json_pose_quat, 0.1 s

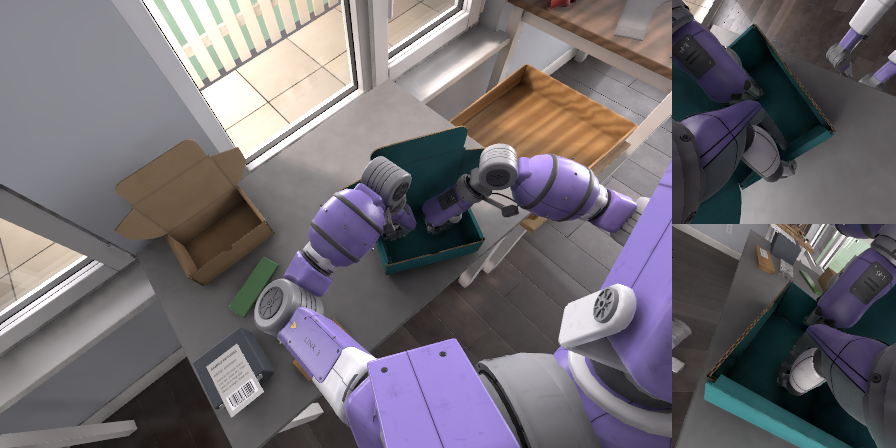R 440 -2 15, 0 -5 -100, 2 100 -5, 0, tips 15 43 122, 17 52 122, 7 45 63, -10 43 56. L 443 140 50, 1 53 -85, 1 85 53, 9, tips 16 -27 122, 16 -58 122, 6 -43 71, -10 -41 63. Base. Camera 129 220 795, 46 2 -89, -23 -96 -14
{"right": {"position": [0.440, -0.002, 0.015], "rotation": [0.001, -0.012, -1.000, 0.025], "gripper": 0.000, "thumb": [0.015, 0.043, 0.122], "index": [0.017, 0.052, 0.122], "middle": [0.007, 0.045, 0.063], "ring": [-0.010, 0.043, 0.056]}, "left": {"position": [0.443, 0.140, 0.050], "rotation": [0.005, 0.007, 0.961, 0.276], "gripper": 0.009, "thumb": [0.016, -0.027, 0.122], "index": [0.016, -0.058, 0.122], "middle": [0.006, -0.043, 0.071], "ring": [-0.010, -0.041, 0.063]}, "base": [0.000, 0.000, 0.000]}

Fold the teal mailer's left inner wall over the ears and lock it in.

{"right": {"position": [0.440, -0.004, 0.005], "rotation": [0.003, -0.012, -1.000, 0.027], "thumb": [0.017, 0.056, 0.117], "index": [0.019, 0.042, 0.119]}, "left": {"position": [0.443, 0.139, 0.051], "rotation": [0.000, 0.009, 0.971, 0.238], "gripper": 0.000, "thumb": [0.019, -0.059, 0.110], "index": [0.020, -0.037, 0.112], "middle": [0.006, -0.043, 0.068], "ring": [-0.010, -0.041, 0.061]}}
